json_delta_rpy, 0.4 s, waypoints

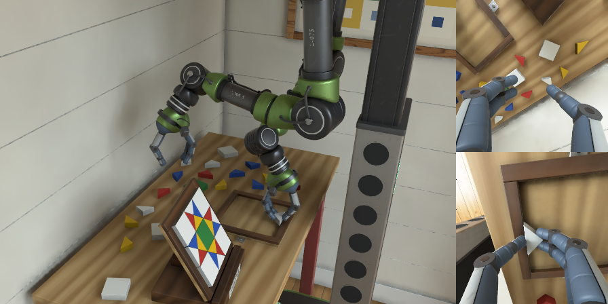R 118 119 36, 0 1 -100, 100 -1 0, 15, tips 0 -17 145, 12 15 147, -12 16 146. L 406 221 203, 0 -1 -100, 69 72 0, 46, tips 0 32 145, 12 -31 146, -12 -31 146. Base. Camera -176 1320 846, 32 -84 -45, -93 -37 3

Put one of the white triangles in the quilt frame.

{"right": {"position": {"x": -0.3, "y": 0.6, "z": -3.1}, "grip": 0.00, "thumb": {"thumb_x": 0.0, "thumb_y": 5.1, "thumb_z": -2.2}, "index": {"index_x": 0.0, "index_y": -4.4, "index_z": -2.0}, "middle": {"middle_x": 0.0, "middle_y": -5.4, "middle_z": -1.8}}, "left": {"thumb": {"thumb_x": 0.0, "thumb_y": 0.1, "thumb_z": -0.1}, "index": {"index_x": 0.0, "index_y": 0.6, "index_z": -0.6}, "middle": {"middle_x": 0.0, "middle_y": 0.6, "middle_z": -0.6}}}
